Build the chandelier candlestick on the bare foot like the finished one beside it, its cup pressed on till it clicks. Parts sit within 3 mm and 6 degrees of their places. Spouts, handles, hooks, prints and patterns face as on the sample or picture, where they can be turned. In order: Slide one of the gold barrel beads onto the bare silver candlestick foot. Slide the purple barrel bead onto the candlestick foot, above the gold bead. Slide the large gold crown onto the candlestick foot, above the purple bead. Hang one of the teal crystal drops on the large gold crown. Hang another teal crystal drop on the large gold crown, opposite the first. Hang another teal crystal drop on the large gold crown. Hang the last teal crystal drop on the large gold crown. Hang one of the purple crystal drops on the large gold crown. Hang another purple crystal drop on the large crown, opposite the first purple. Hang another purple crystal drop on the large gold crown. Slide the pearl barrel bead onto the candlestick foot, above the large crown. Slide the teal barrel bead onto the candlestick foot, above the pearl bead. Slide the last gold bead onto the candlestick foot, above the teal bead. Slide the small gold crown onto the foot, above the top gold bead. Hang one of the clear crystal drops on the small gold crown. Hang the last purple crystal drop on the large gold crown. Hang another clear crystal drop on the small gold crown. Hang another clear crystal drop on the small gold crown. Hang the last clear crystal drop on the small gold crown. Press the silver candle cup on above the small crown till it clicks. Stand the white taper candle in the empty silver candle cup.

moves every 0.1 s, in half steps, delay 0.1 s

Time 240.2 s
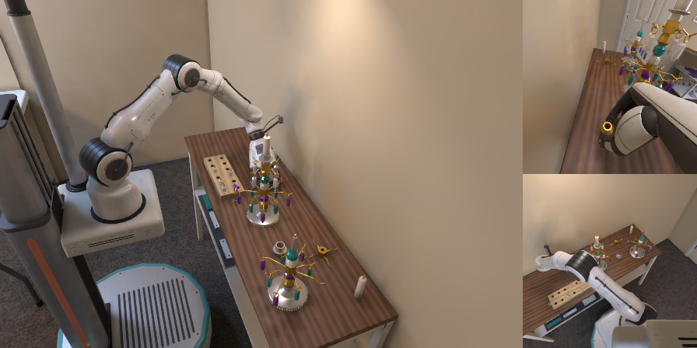C537 R524729545539592501503500400015t521539677i522589678m509562605r486557593l470555584e439606519

Rt501516496i502486496m500500495r500500496l501501496
R500494498r500500496l501501496
R500490498m500500496r500500496
R498484498m500500496r499501496l500501497
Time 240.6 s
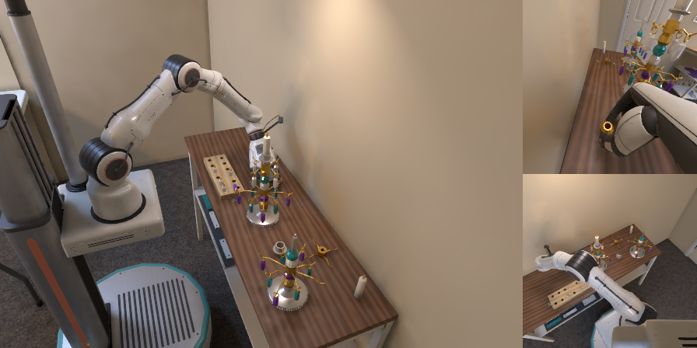C537 R524729545539592501503500400014t521540676i522589678m509562599r486557587l470557578e439606519

R498478498m500500496r499501496l500501497
R500470498m500500496r499501496l500501497
R497462496m500500496r500501496l500501497
R489454494500502500500m500500496
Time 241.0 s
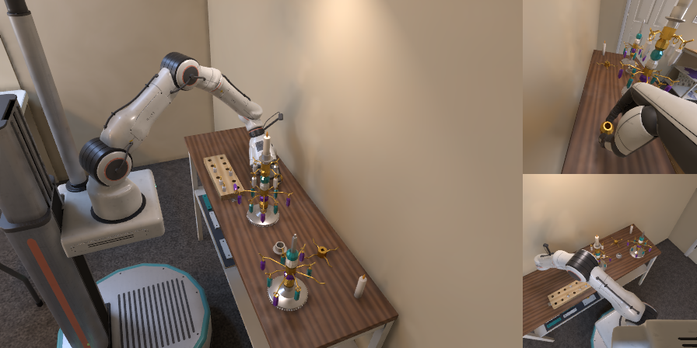C537 R524725545540592502503500400014t521540676i522589678m509562594r486558583l470558575e438604518

R478448494
R465440489498504500500i502485496m500502498r499502499l500501499
R451438481498506500500
R441436471498508500500
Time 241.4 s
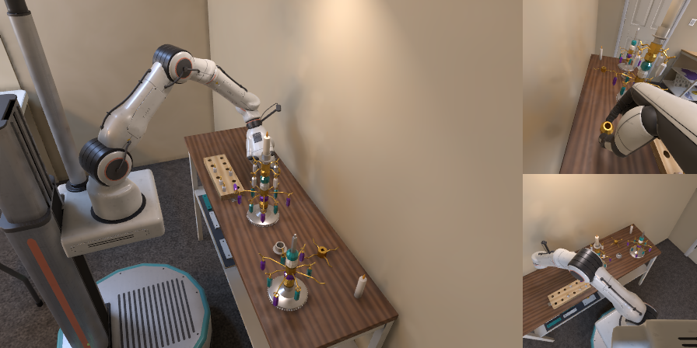C537 R520714544539592501502500400014t521540676i522589678m509563590r486559580l469559573e434596514

R433436463496508501500
R428438449496508501500
R426442440496510501500
R428446427498510500500
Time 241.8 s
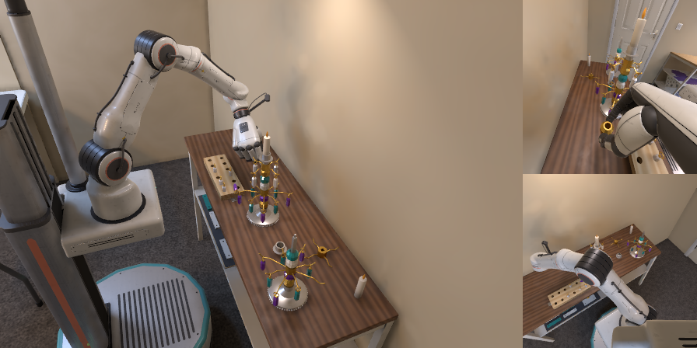C537 R506700536540592497497499400015t521540676i522589678m509564589r485560580l469560572e424584506

R432450416498508502500
R440454406498508502500
R451456400498508500500
R464460395498506500500
